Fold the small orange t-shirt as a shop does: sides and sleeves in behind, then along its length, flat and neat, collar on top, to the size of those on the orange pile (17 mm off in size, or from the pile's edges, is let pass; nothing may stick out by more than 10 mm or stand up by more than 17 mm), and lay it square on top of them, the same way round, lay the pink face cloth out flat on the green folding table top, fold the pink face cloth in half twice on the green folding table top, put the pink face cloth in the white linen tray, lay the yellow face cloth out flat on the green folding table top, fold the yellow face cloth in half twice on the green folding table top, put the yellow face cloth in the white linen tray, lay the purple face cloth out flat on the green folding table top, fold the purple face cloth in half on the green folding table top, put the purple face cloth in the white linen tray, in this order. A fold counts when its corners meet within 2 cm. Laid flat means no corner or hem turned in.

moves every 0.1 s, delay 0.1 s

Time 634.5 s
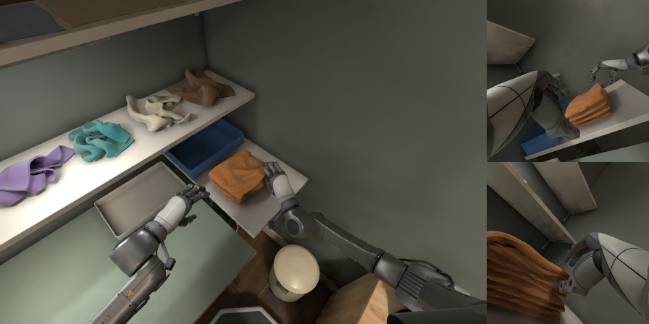C550 R522667374468548582483412544043t514521634i525580636m506580636r489581631e600634267 L462656334535574557460567437074t511494634i525404635m506404635r488403631e395636213

R509490489493501497500t500501500
R508488491490502496500
R507488494490502497500
R506489497491501497500
R505487500493501498500e482512480
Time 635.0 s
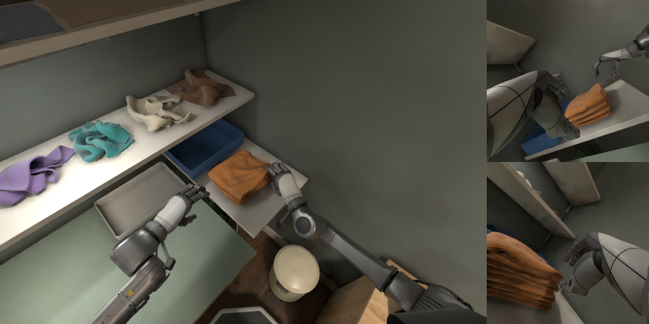C550 R526663369473561575480421557043t514521634i525580636m506580636r489581631e602637254 L462656334535574557460567437074t511494634i525404635m506404635r488403631e395636214

R505486501493501499500e511493508
R508490502490502498500e533478528
R512493505487502496500
R511492505486502496500
R508490505486502496500
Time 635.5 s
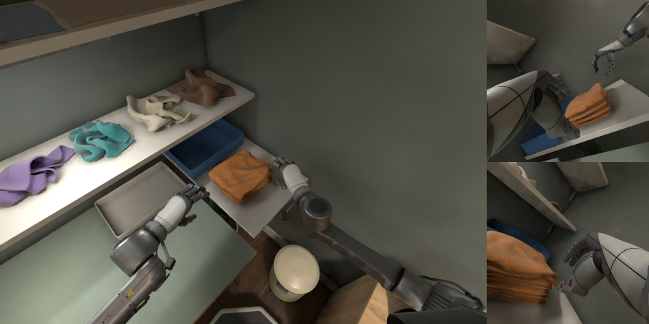C550 R531658370477575562478433571042t514522634i525580636m506580636r489581631e609632259 L462656335535575557460567437074t511494634i525404635m506404635r488403631e395636214

R506488505486502496500
R505488506486502497500
R504488508487502497500
R504487510487502497500
R503487509487501498500
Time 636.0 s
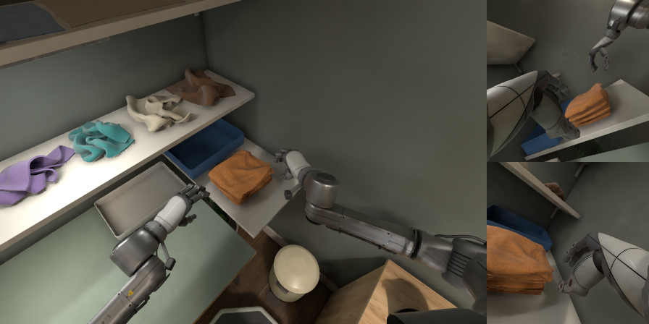C550 R534653373483589542477455586042t514522634i525580636m506580636r489581631e619616278 L462656334535574557460567437074t511494634i525404635m506404635r488403631e395636213

R502489508489501498500
R501491507491501498500
R500492505493501499500
R500494503
R500497501499500500500e501493506
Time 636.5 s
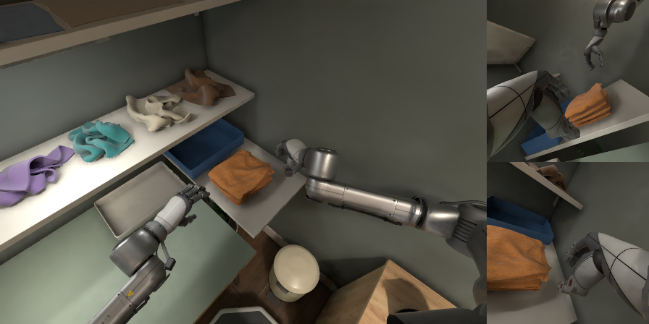C550 R535649377486596524478473594042t514522634i525580636m506580636r489581631e621604290 L462656334535575557460567437074t511494634i525404635m506404635r488403631e395636213

Re501495504
hold
hold
Re495512494
Re488527485
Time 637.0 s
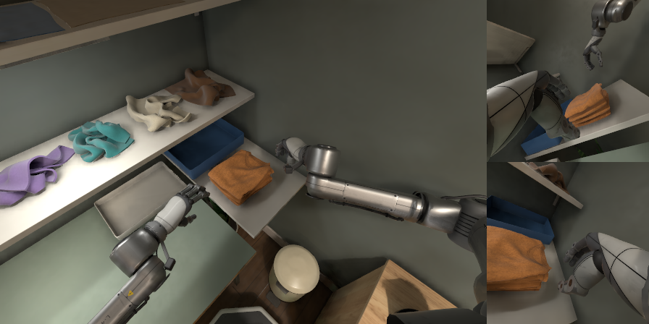C550 R535648378486596523478474594042t514522634i525580636m506580636r489581631e621602292 L462656334535575557460567437074t511494634i525404635m506404635r488403631e395636213

Re482536480
Re477538479
Re473537479
Re469536480
Re465535481
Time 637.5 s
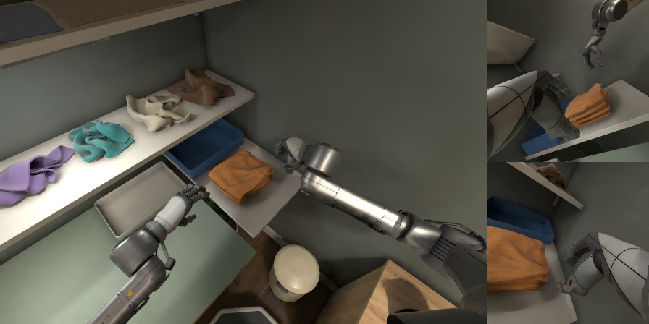C550 R535648378486596523478475594042t514522634i525580636m506580636r489581631e612620282 L462656334535575557460567437074t511494634i525404635m506404635r488403631e395636213

Re461533482
Re457530483
Re454527484
Re451523486
Rt500499500m500501500e451519488
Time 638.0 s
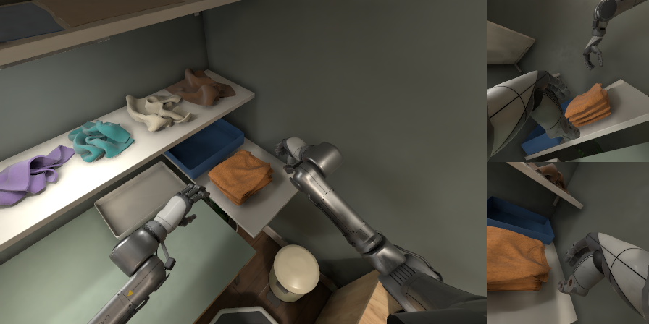C550 R536648378486596523478474594042t514522634i525580636m506580636r489581631e591637272 L462656334535575557460567437074t511494634i525404635m506404635r488403631e395636213

R500501497503500500500t500497500i500503500m500503500r500503500
R501504494507500500500
R503507493510500501500
R503510492513499502500
R501511492514498503500
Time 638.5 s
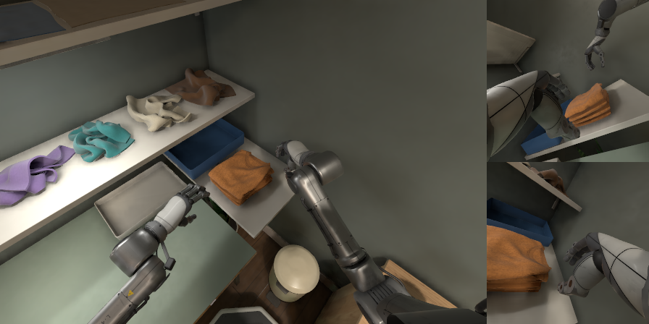C550 R536650376485594531478466591048t513519634i525583636m506583636r489584631e579643262 L463656334535574557460567437074t511494634i525404635m506404635r488403631e395636213

R500512493514499503500
R499513494514499503500
R499513495515498503500
R499514496514498503500
R498514496514498503500
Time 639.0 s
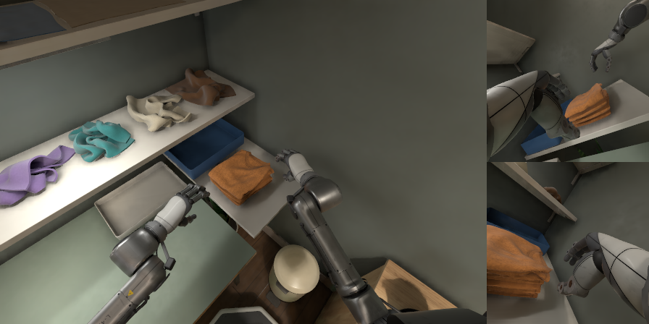C550 R536656374480582554477442579048t513519634i525583636m506583636r489584631e576647246 L463656334535574557460567437074t511494634i525404635m506404635r488403631e395636214

R497515497514498504500
R496515498514499504500
R494516500514499504500
R493516502514498504500
R493515503512498503500
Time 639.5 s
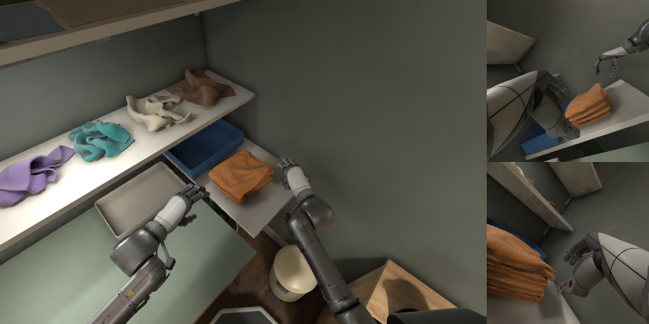C550 R534664375473563572480423560048t513519634i525583636m506583636r489584631e569648239 L462656335535575557460567437074t511494634i525404635m506404635r488403631e395636214

R494513503510499503500
R495511502508499503500
R496508502506499502500
R496503506504500501500
R496500511
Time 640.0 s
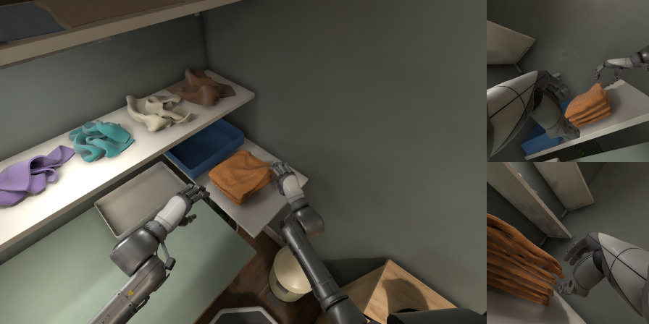C550 R530671377468548582483412544048t513519634i525583636m506583636r489584631e566648243 L462656334535575557460567437074t511494634i525404635m506404635r488403631e395636214

R495499513
R495499513
R497499508
hold
hold
